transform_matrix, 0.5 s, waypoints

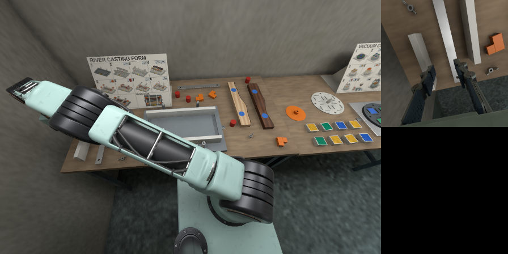R 356 594 955, 0 0 -100, 1 -100 0, 45. Base. Head -5 58. Camera -11 128 1552, 53 -4 -85, -9 -100 0
matrix: 1.000 0.010 0.000 0.356 0.010 -1.000 -0.004 0.594 0.000 0.004 -1.000 0.955; gripper: 0.045
base: 0.000 0.000 0.000
head: -0.086 1.011

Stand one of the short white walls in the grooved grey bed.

matrix: 1.000 0.010 0.000 0.356 0.010 -1.000 -0.005 0.594 0.000 0.005 -1.000 0.955
base: 0.000 0.055 0.000
head: -0.072 1.008
